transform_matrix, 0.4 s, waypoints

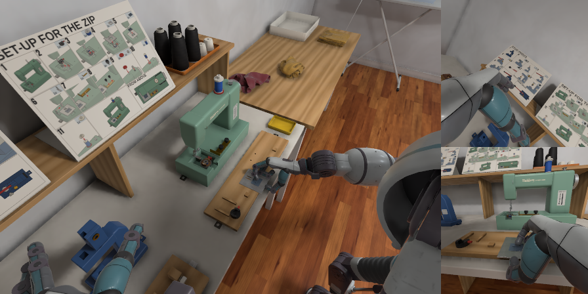R 485 31 16, 19 64 -74, 94 10 33, 20, tips 24 30 133, 26 85 137, 9 56 79. L 420 598 455, 87 -37 -32, -42 -90 -9, 119, tips 21 13 152, 30 -130 154, 6 -130 154. Base. Camera 160 566 850, 50 -48 -72, -68 -73 1
right matrix: -0.288 0.939 0.188 0.485 0.761 0.105 0.641 0.031 0.582 0.328 -0.744 0.016; gripper: 0.020; thumb: 0.024 0.030 0.133; index: 0.026 0.085 0.137; middle: 0.009 0.056 0.079
left matrix: 0.258 -0.416 0.872 0.420 -0.214 -0.905 -0.368 0.598 0.942 -0.092 -0.322 0.455; gripper: 0.119; thumb: 0.021 0.013 0.152; index: 0.030 -0.130 0.154; middle: 0.006 -0.130 0.154
base: 0.000 0.000 0.000

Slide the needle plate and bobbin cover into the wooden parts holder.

right matrix: -0.283 0.941 0.185 0.485 0.761 0.103 0.641 0.031 0.584 0.322 -0.745 0.012; gripper: 0.005; thumb: 0.025 0.036 0.131; index: 0.027 0.074 0.133
